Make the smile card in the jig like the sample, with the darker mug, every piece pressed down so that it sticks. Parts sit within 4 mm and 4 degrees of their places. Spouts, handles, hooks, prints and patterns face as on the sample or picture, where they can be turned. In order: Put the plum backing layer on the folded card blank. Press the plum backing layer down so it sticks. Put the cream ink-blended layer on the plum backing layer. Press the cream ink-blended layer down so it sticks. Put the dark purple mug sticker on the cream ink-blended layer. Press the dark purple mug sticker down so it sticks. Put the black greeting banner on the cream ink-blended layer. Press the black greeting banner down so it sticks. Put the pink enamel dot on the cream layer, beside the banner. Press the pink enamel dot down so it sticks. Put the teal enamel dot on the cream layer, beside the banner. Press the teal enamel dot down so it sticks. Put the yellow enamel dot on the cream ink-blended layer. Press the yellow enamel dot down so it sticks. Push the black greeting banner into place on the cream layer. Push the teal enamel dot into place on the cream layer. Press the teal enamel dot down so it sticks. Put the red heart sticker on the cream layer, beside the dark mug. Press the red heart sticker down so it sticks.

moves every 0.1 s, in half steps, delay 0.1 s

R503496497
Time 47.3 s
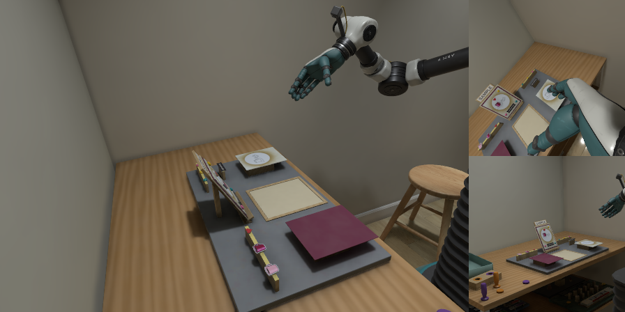C527 R551553449458554427431534564096t515488623i521606624m504606625r487607622l472604602e641566503

B500498503
B501493510
B501490514
hold
B501498503
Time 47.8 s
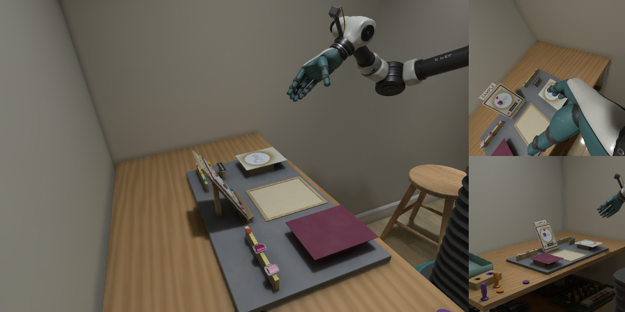C527 R549553447460554426430534562096t515488623i521606624m504606625r487607622l472604602e638566503

B501499501
B500498503
B500497505
R501498504 B501496506
B501495508
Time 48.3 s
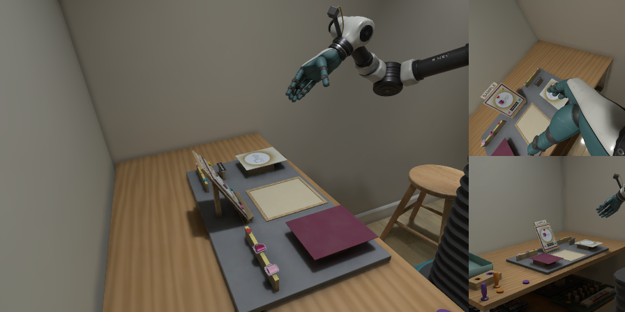C527 R548553446461554425429534562096t515488623i521606624m504606625r487607622l472604602e637566504

B501494509
B501493510
B501492510
B501492512
B501491513
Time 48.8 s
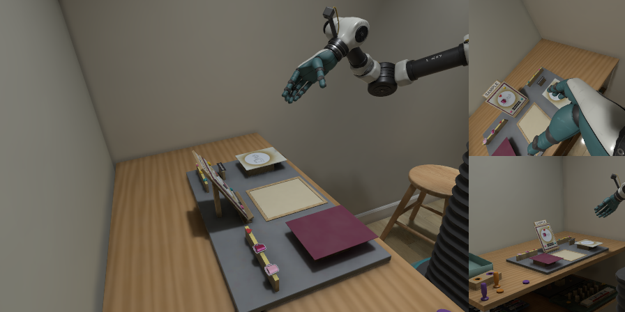C527 R545553444464554424427534559096t515488623i521606624m504606625r487607622l472604602e632566504

B501490514
B501490514
B502490515
B502489515
B502489516
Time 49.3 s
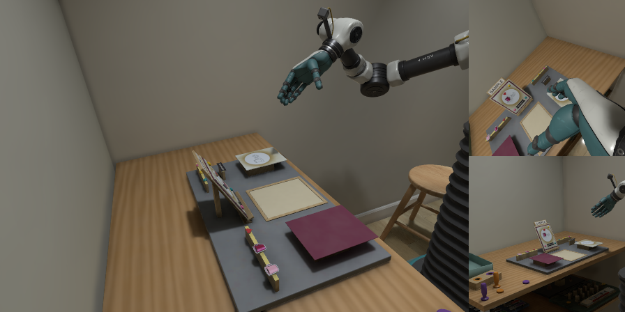C527 R541553440468554422424534555096t515488623i521606624m504606625r487607622l472604602e625566505

B502489516
B502489516
B501489516
B501489516
B502489516
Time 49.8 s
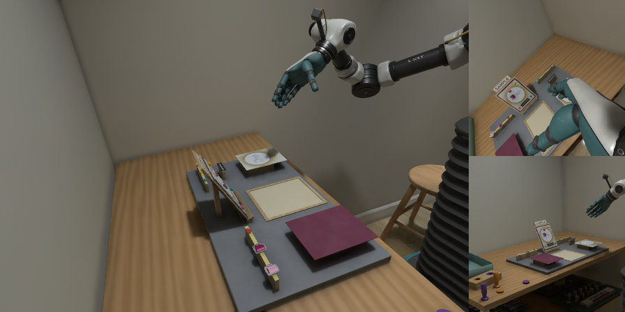C527 R537553435472554421421534551096t515488623i521606624m504606625r487607622l472604602e617566505

B502489516
B501490515
B501490514
B502490514
B502491513
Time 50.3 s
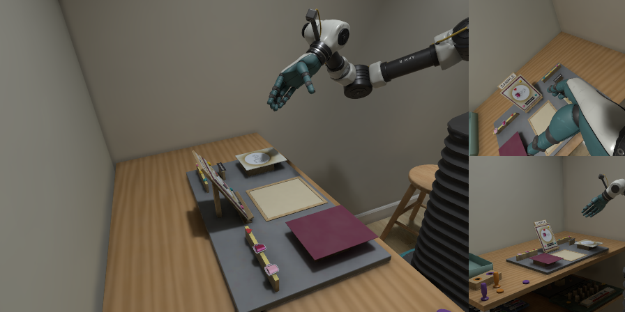C527 R534553431476554419418534547096t515488623i521606624m504606625r487607622l472604602e610566505

B501492512
B501493511
B501493510
B501494508
B500495507
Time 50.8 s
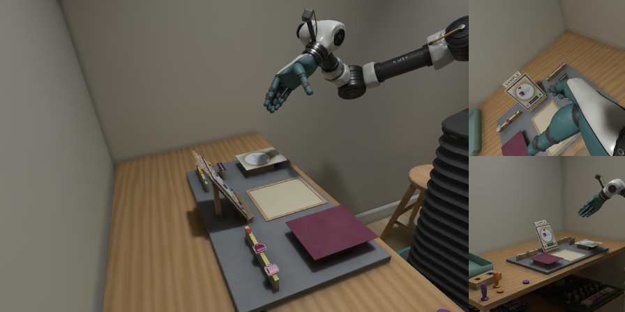C527 R531553427480554418416534543096t515488623i521606624m504606625r487607622l472604602e603566504

B500496506
B500497505
B501498503
B501498502
hold
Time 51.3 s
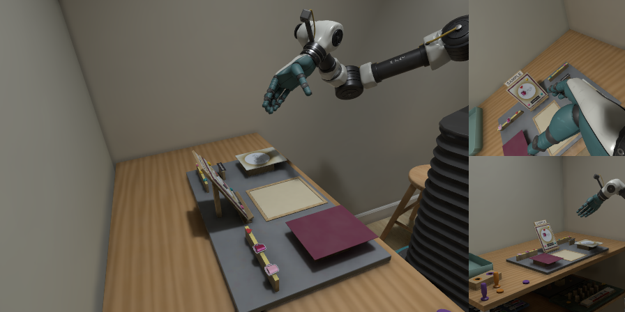C527 R530553426481554418416534542096t515488623i521606624m504606625r487607622l472604602e601566504

hold
hold
hold
hold
hold
hold
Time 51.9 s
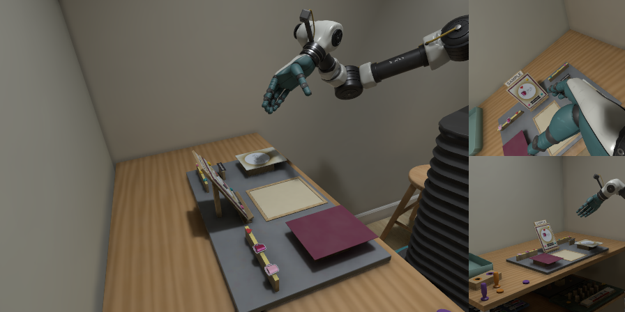C527 R530553426481554418416534542096t515488623i521606624m504606625r487607622l472604602e601566504

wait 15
R503496497
R506494495497498500500
R511494491494496500500
R514494488493496501500
R517492486490494501500
R520488483489494499500
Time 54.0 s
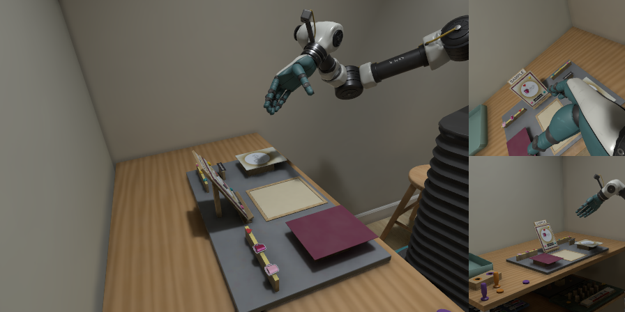C527 R531552424483551416415536539096t515488623i521606624m504606625r487607622l472604602e601566505

R521486479486492499500
R526486475483490499500
R530484474479488497500
R533482474478488495500
R537478473476488494500
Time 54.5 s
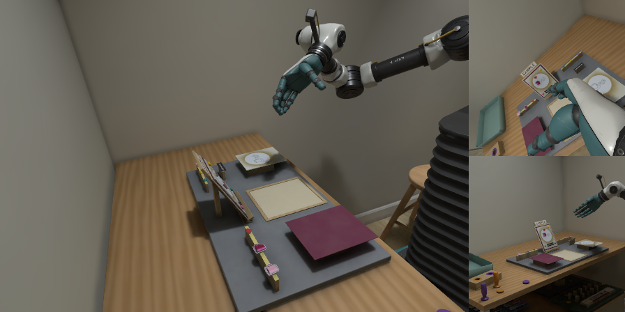C527 R537549419491539408413542526096t515488623i521606624m504606625r487607622l472604602e603566507

R542476472474488494500
R545472472469488492500
R545470472467488489500
R547464475465488487500
R549462477463488484500
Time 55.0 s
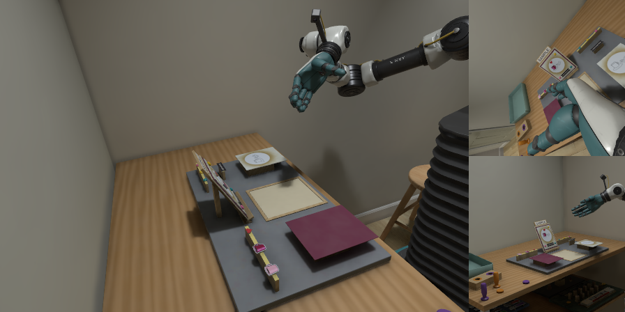C527 R547543412502516401415552507096t515488623i521606624m504606625r487607622l472604602e606566511

R548456480460488481500
R547454484458488476500
R542450490457490474500
R539448496454492471500
R533446501453494467500
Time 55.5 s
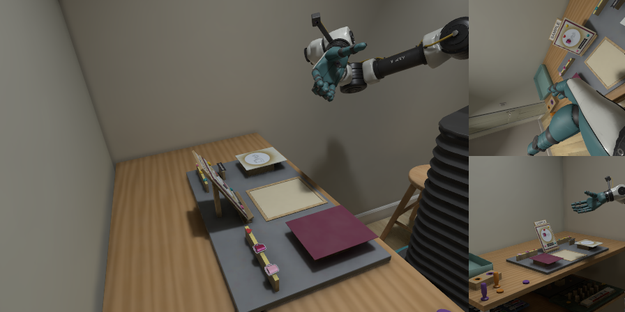C527 R558531409510480403427565479096t515488623i521606624m504606625r487607622l472604602e609565516

R525448505452496462500
R516450510453498458500
R505454515452502454500
R491458521451504450500
R480466525453508445500
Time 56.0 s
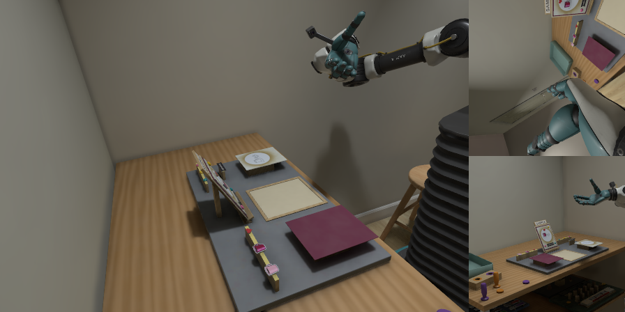C527 R561518412497442419451572450096t515488623i521606624m504606625r487607622l472604602e614562522

R468478530455512441500
R458490534455516438500
R445502540454520434500
R434510546453522430500
R427512553453526427500
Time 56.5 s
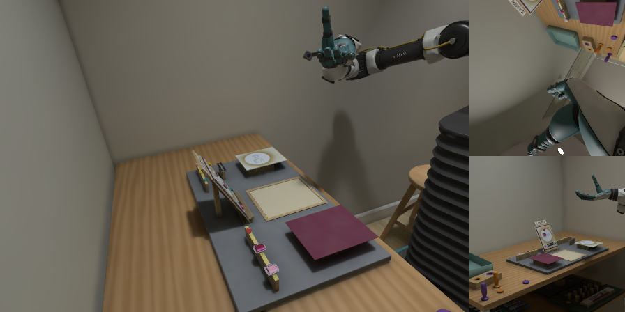C527 R549515423454428448480566427096t515488623i521606624m504606625r487607622l472604602e617557527

R420510561448528424500e502486506
R418508570440530425500e496492501
R418506579433532423500e490498495
R422504581428532425500e492492494
R433506579426532426500e489494494
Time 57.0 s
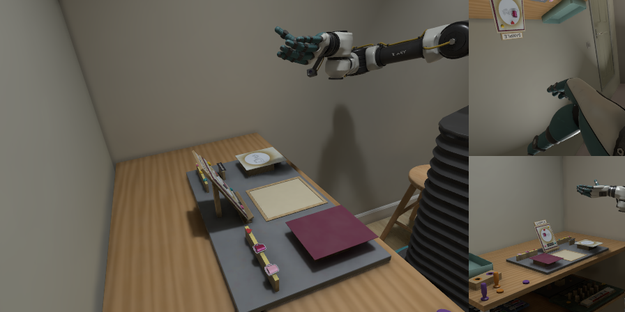C527 R527520442408461493493532405096t515488623i521606624m504606625r487607622l472604602e617553528

R443516575423532426500e486494493
R457522569423532426500
R469532559425534428500e489498491
R482536550434532433500e484508485
R489542536449524438500
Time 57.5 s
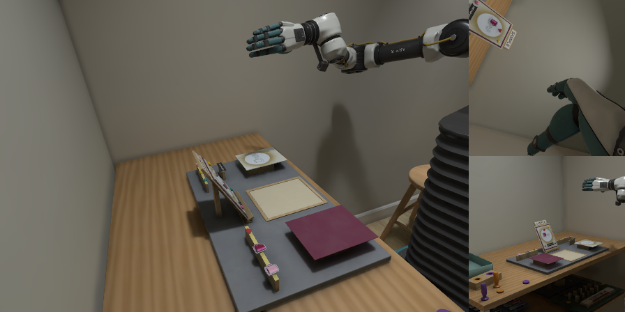C527 R515529460407528524470480407096t515488623i521606624m504606625r487607622l472604602e614550527

R493542514474510448500
R497538490498492464500
R497528463513476481500
R499514450520466493500
R503508436521460497500
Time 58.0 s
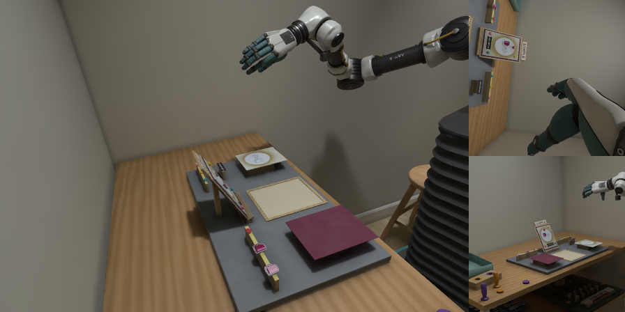C527 R514540460422559519464482408096t515488623i521606624m504606625r487607622l472604602e607561516

R509498424523454502500
R512492413521450506500
R517484403519446510500
R523478398517442514500
R525470391514440517500
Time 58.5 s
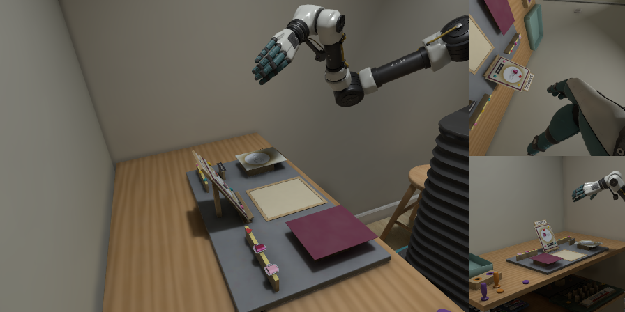C527 R516539439417555495505499400096t515488623i521606624m504606625r487607622l472604602e598569495

R524474390510444512500
R515488395502458499500
R501512406496474480500
R490536418494490463500
R490552424495502451500
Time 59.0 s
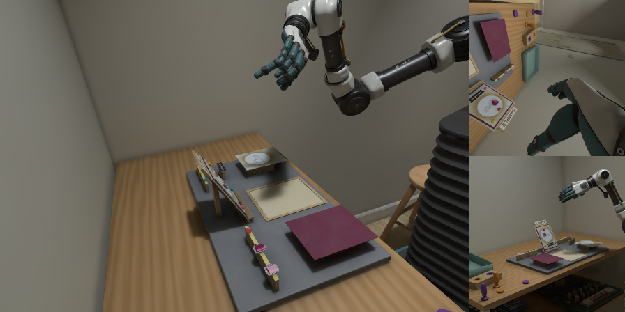C527 R519538413424556467540501408096t515488623i521606624m504606625r487607622l472604602e591569470

R495558427498508449500
R505556427501508449500
R515554426505506451500
R525550425506504455500
R531544426507502457500
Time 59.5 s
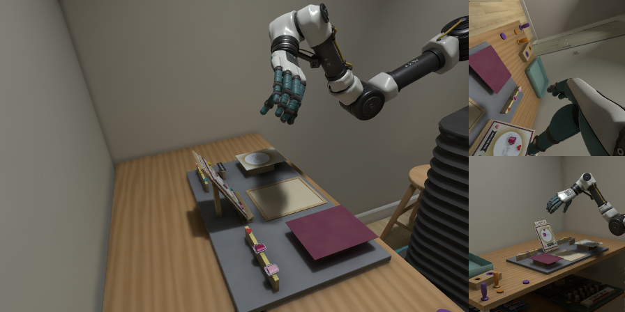C527 R520553395453583471533486407096t515488623i521606624m504606625r487607622l472604602e590565449

R537540429510502460500
R541536431513500463500
R546532434513500465500
R547526438512498468500
R550522444515498471500
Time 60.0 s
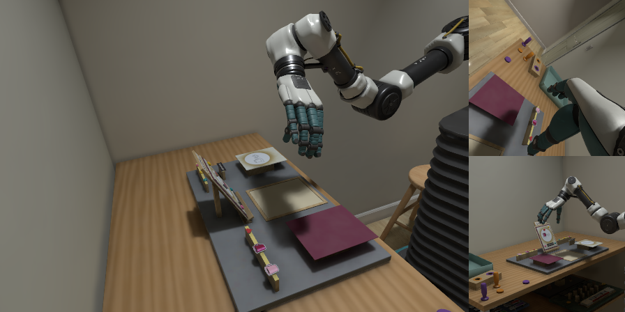C527 R530564378483596480527485405096t515488623i521606624m504606625r487607622l472604602e593561434

R549520447515498474500
R549518453514498477500
R546514458514498480500
R542510463514498483500
R541508468511498485500
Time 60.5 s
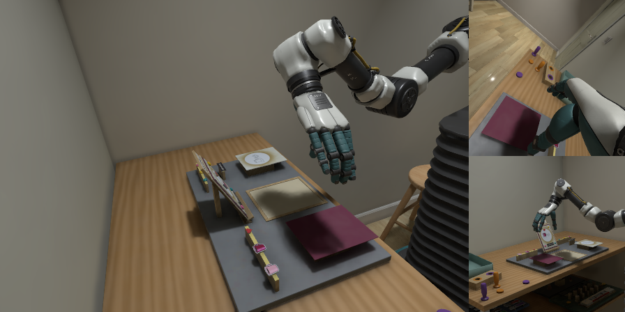C527 R542570367503600492526491404096t515488623i521606624m504606625r487607622l472604602e596556423

R537508473510498487500
R533506477509498489500
R528502481509498492500
R524500485508498493500
R519500489506500495500
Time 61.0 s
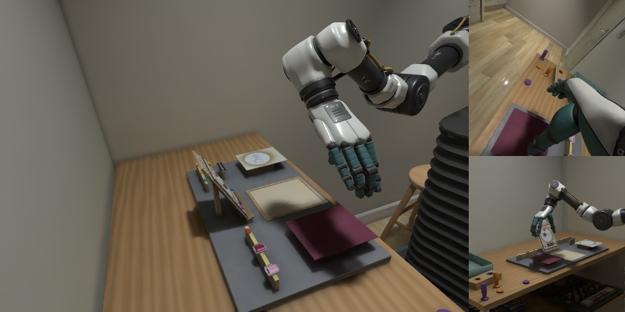C527 R550572361513599501528497404096t515488623i521606624m504606625r487607622l472604602e599553417

R513500494
R507498496502500499500
hold
hold
hold
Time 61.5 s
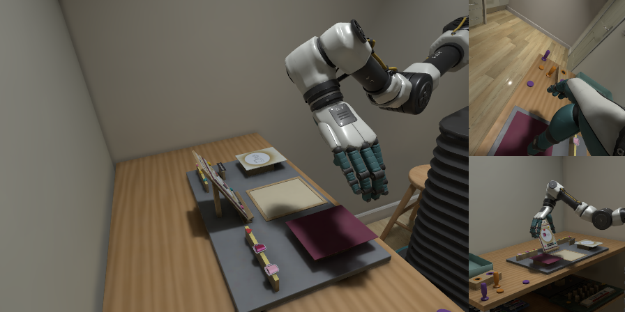C527 R551572360515599503528498404096t515488623i521606624m504606625r487607622l472604602e600552416

hold
hold
R506496500
R508494501
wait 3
Ri500501500
Rt500495498i500507497m500503498r500501499
Rt498487494i500516491m500511494r500507496l500503498
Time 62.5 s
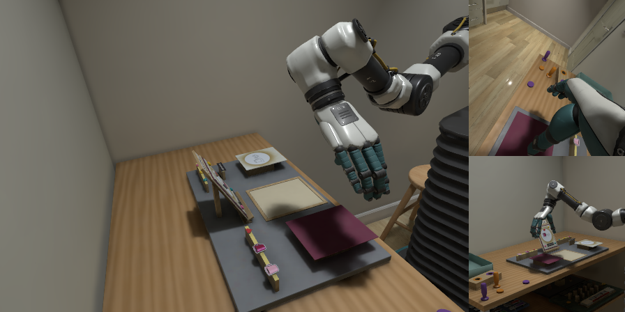C527 R552572360515599503528498404096t515488623i521606624m504606625r487607622l472604602e600553416

Rt499481489i500518489m500519488r500514492l499509493
Rt502481485i500519485m500519486r500516490l498517486
Rt500488489i500513488m500512490r500515488l498518484
Rt500494493i500503494m500506494
Ri500503497r500507494l499506493
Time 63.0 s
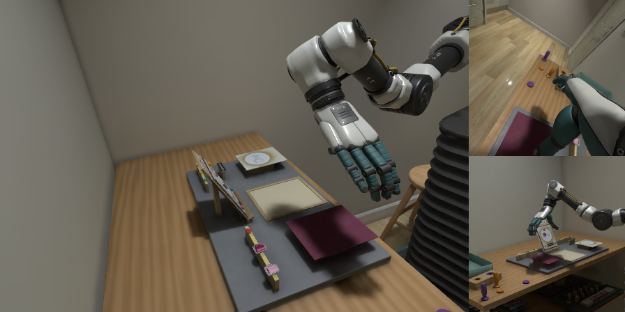C527 R552572360515599503528498404096t515465607i521628609m504628610r487626609l470621588e600553416

Ri500502498
R501502502t500505505i500495504m500496504r500496504l501497503
R497516505l501496505
R489536509m500495504r500494504
R482556516t500503503i500497503m500496504r500496503l501498503
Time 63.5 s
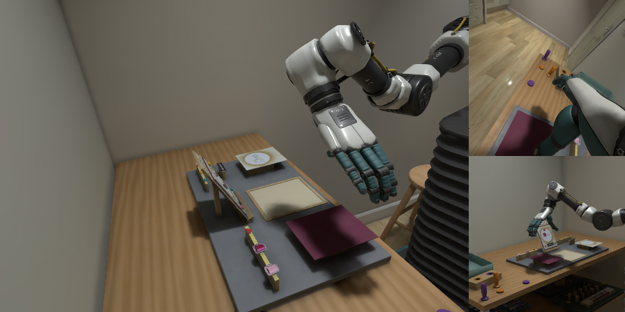C527 R551575361515599503528498404096t515468611i521623612m504626612r487625609l470622588e600554416

R477570520t500503502i500499501r500498502l501497503
R479574521t500502501m501500500l501498502
R483570517t500503501i500497501m500498500
R489560512t500501500i500499500m500499500
R495550507t500502501i500498501m500498501
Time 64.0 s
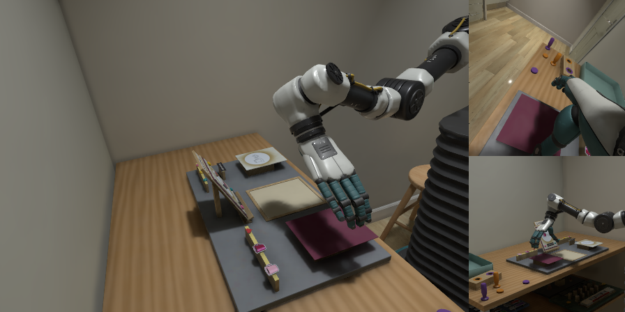C527 R546591365516599503528498404096t515471613i521621614m504623614r487623611l471619590e599557420

R500540503t500505503i500497502m500497501
R503530500500500500500t500508505i500495503m500496502
R503514500
Rt500494497i500504498m500503499
Rt500493496
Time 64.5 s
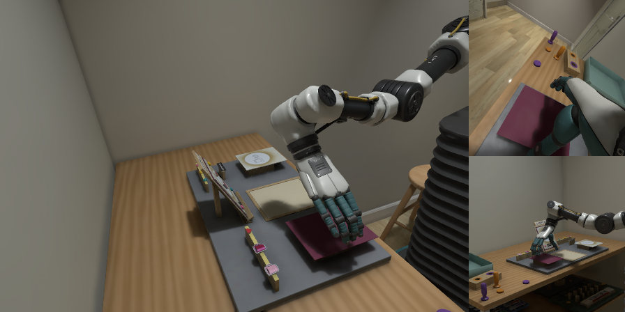C527 R545599366516599503528498404096t515479618i521616617m504618616r487623611l471619590e599558420

hold
Rt500498499
R505496503 B501500501
R508496512 B503499504
R508496522500504500500 B505498508
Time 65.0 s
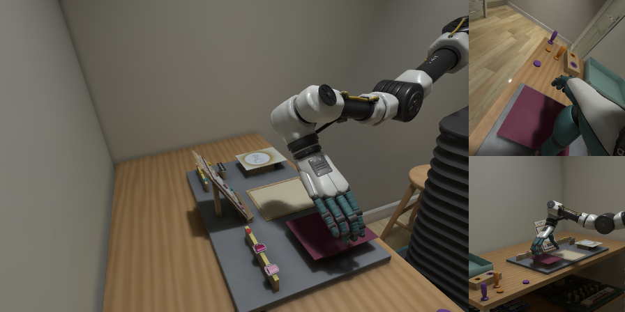C527 R545599366516599503528498404096t515472614i521621614m504622615r487623611l471619590e599558420

R508498530500506500500 B508498512
R510498539500506500500 B510497515
R512498545500506500500 B512496518
R513498552500508500500 B514496520
R514496556500510500500 B515496522
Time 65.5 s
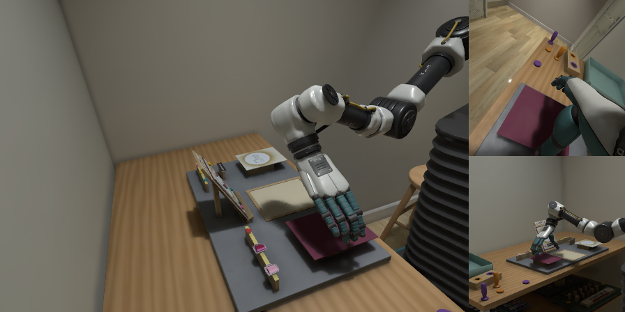C527 R545599366515599502528498404096t515472614i521621614m504622615r487623611l471619590e597569421

R516496558502510499500 B515496523
R518496558502510499500 B515496523
R516496558500510500500 B515496522
R516496555500508500500 B515496522
R512498551500508500500 B513496520
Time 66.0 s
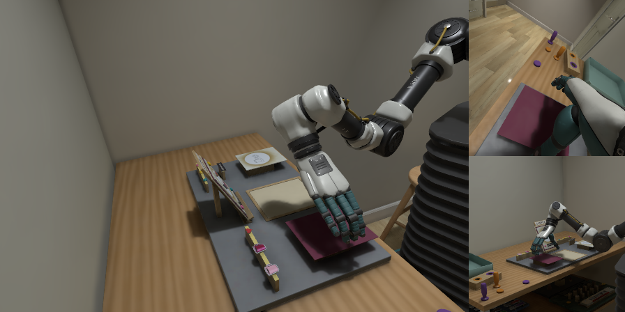C527 R545599366515599502528498404096t515472614i521621614m504622615r487623611l471619590e592582422

R512498545502508499500 B512496518
R513496539502506499500 B510497515
R510496531500504500500 B508498512
R505498522500504500500 B506499508
R506496510 B503499505
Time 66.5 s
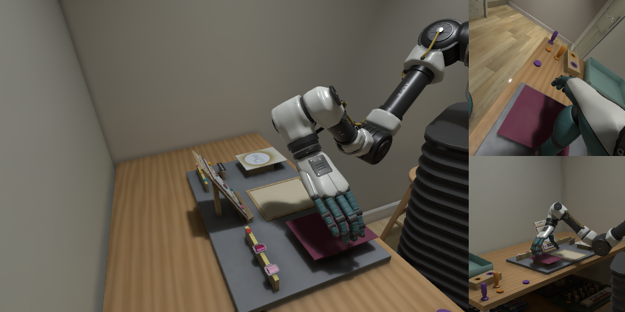C527 R545599366515599503528498404096t515472614i521621614m504622615r487623611l471619590e587589425

hold
R504496502
hold
hold
hold
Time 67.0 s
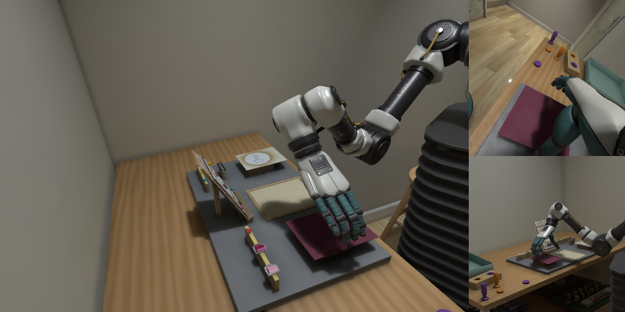C527 R545599366516599503528498404096t515472614i521621614m504622615r487623611l471619590e586589425

hold
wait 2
R503498500
hold
Re505488503
R503498500e508480503
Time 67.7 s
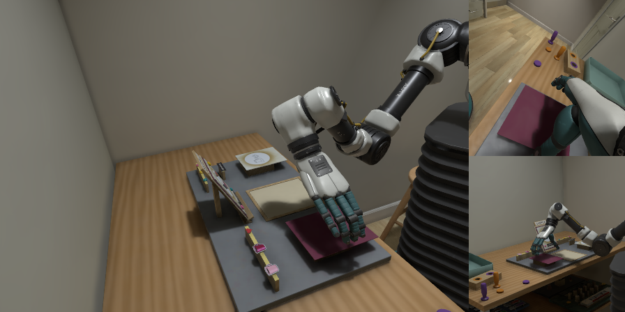C527 R545599366516599503528498404096t515472614i521621614m504622615r487623611l471619590e586589425

Re512472505
Re512472505
Re512466505
Re515462505
Re515460505
